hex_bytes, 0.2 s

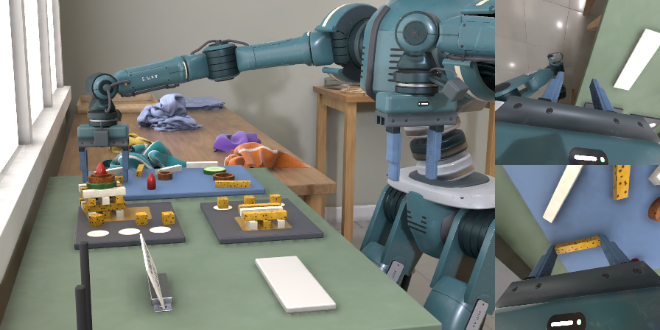R -330 352 1573, 0 100 -1, 100 0 8, 80. L 252 224 1034, 0 100 0, -98 0 -21, 50. Base. Camera 382, 0 20 98, 100 0 0

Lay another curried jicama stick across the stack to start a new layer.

8008008008008008004C78008008008008008008BD800800800
